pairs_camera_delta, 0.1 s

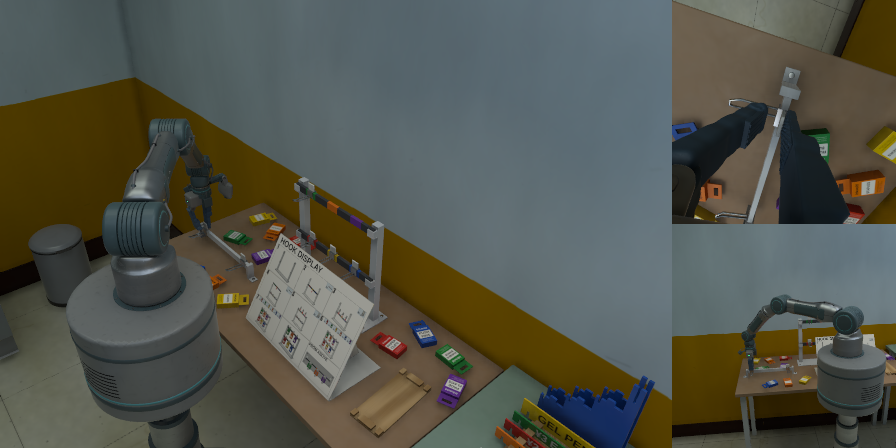R -486 2 2130, -1 83 55, 77 -35 54, 22. Base. Camera 1240, 1 -84 -55

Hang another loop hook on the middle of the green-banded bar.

position x=+0 y=+0 z=+0 rotation rx=-0.1 ry=+0.0 rz=+0.0 grip=-22 | base forward=+0 left=+0 turn_left=+0.0
